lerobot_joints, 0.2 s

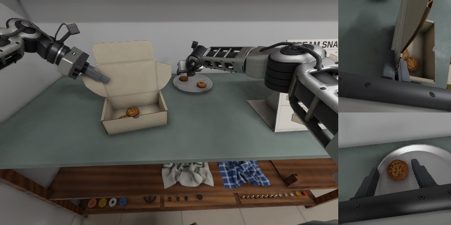R joints 93 26 -110 50 -109 36 -135, 753 -258 59, 76 -4 -64, -5 -100 0, 64. L joints 91 31 -80 56 -52 78 -66, 584 101 147, 1 -74 -67, -100 -1 0, 3. Torso joints 345. Base. Camera 121 -19 365, 72 -17 -67, -23 -97 0
{"right_j1.pos": 93.5, "right_j2.pos": 26.4, "right_j3.pos": -109.8, "right_j4.pos": 50.4, "right_j5.pos": -109.2, "right_j6.pos": 35.7, "right_j7.pos": -135.4, "right_grip.pos": 58, "left_j1.pos": 90.7, "left_j2.pos": 30.8, "left_j3.pos": -80.2, "left_j4.pos": 56.3, "left_j5.pos": -52.2, "left_j6.pos": 77.6, "left_j7.pos": -65.7, "left_grip.pos": 2, "t1.pos": 345.0, "forward.pos": 0.0, "left.pos": 0.0, "turn_left.pos": 0.0}

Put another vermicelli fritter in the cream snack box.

{"right_j1.pos": 90.6, "right_j2.pos": 23.1, "right_j3.pos": -108.5, "right_j4.pos": 43.0, "right_j5.pos": -105.9, "right_j6.pos": 33.8, "right_j7.pos": -140.8, "right_grip.pos": 58, "left_j1.pos": 90.7, "left_j2.pos": 30.7, "left_j3.pos": -80.1, "left_j4.pos": 56.1, "left_j5.pos": -52.1, "left_j6.pos": 77.7, "left_j7.pos": -65.8, "left_grip.pos": 0, "t1.pos": 345.0, "forward.pos": -0.1, "left.pos": 0.1, "turn_left.pos": 0.0}
